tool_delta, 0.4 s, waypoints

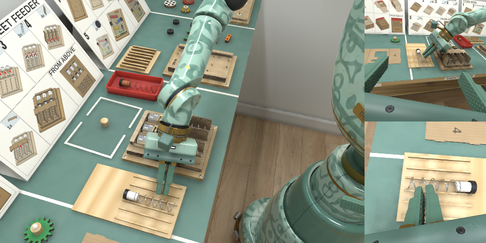R -34 611 343, -17 79 -58, -98 -18 4, 5. L 234 424 167, -83 24 49, 53 10 84, 110. Base. Camera 1459, 1 75 67, 100 -2 0

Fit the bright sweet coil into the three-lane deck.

R500501520500499500503 L500500500 B500500500
